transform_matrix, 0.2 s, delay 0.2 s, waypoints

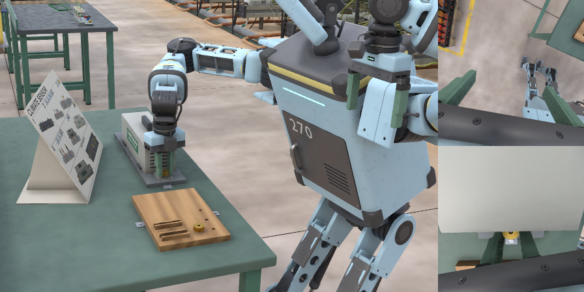R 402 -300 38, 0 0 -100, -100 -4 0, 25. L 282 368 403, 0 0 -100, 0 -100 0, 110. Base. Camera 1115 1163 754, -49 -79 -36, -86 51 4
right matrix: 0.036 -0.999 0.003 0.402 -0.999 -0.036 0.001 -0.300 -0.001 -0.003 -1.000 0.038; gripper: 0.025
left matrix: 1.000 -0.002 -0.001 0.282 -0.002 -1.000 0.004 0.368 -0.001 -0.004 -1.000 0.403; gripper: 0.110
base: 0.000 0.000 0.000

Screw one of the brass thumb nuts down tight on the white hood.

right matrix: -0.786 -0.618 0.005 0.401 -0.618 0.786 -0.001 -0.301 -0.003 -0.003 -1.000 0.039; gripper: 0.019
left matrix: 1.000 -0.002 0.000 0.282 -0.002 -1.000 0.000 0.367 0.000 0.000 -1.000 0.403
